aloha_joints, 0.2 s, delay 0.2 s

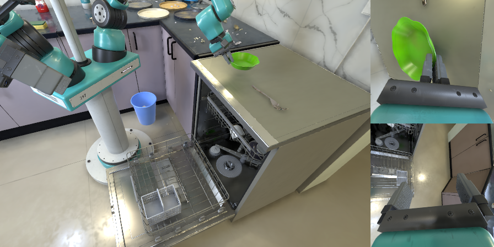R joints 14 5 111 40 28 55, 538 -383 935, 69 37 -62, 72 -42 55, 94. L joints 2 35 102 91 -22 8, 667 269 737, 61 13 -78, -69 -41 -60, 6. Camera 881 -514 1128, -34 61 -72, 86 50 2
[0.030, 0.616, 1.783, 1.595, -0.377, 0.146, 0.06, 0.244, 0.092, 1.938, 0.705, 0.483, 0.954, 1.00]

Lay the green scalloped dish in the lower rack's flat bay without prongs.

[-0.095, 0.543, 1.923, 1.578, -0.346, 0.102, 0.00, 0.244, 0.092, 1.938, 0.705, 0.483, 0.955, 1.00]
